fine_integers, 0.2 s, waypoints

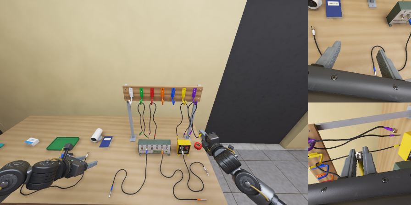R 623 -286 275, 97 14 -20, -18 -14 -97, 14. L 492 348 209, 67 -23 -71, -33 -95 0, 75. Base. Head 0 31. Camera 140 0 787, 85 0 -52, 0 -100 0
62339,-28555,27545,-15115,11626,-10885,1391,49176,34793,20894,27499,-4605,11416,7476,0,0,0,-8,5487

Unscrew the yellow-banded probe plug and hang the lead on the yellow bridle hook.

67580,-26194,20686,-14578,12817,-9047,0,49163,34815,20855,27497,-4572,11389,7476,3,-1,9,-36,5510
